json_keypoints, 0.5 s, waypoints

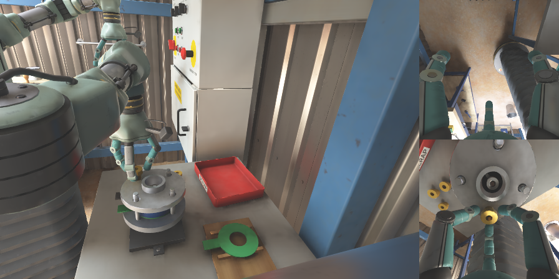R 341 -316 158, 0 1 -100, -100 -9 0, 39, tips 0 -28 146, 24 14 146, -24 14 146. L 439 221 329, 0 0 -100, 21 -98 0, 142, tips 0 82 147, 71 -41 147, -71 -41 147. Base. Camera 235 -782 462, 51 74 -43, 84 -54 5
{"right": {"points": [341.2, -317.0, 277.8, 370.2, -313.8, 157.7, 311.7, -319.1, 157.9], "thumb": [0.0, -27.6, 146.3], "index": [23.6, 13.6, 146.4], "middle": [-23.7, 13.5, 146.1]}, "left": {"points": [438.6, 220.8, 449.2, 455.6, 141.5, 329.2, 421.5, 299.9, 329.1], "thumb": [0.0, 82.0, 146.6], "index": [71.1, -41.0, 146.5], "middle": [-71.1, -41.0, 146.5]}, "base": [0.0, 0.0, 0.000]}

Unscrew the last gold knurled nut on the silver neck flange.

{"right": {"points": [342.5, -316.0, 277.4, 349.9, -344.1, 157.3, 333.7, -287.7, 157.5], "thumb": [0.0, -27.7, 146.3], "index": [23.8, 13.6, 146.4], "middle": [-23.8, 13.5, 146.1]}, "left": {"points": [438.6, 220.8, 449.1, 455.5, 141.4, 329.2, 421.4, 299.8, 329.0]}, "base": [0.1, 0.0, 0.000]}
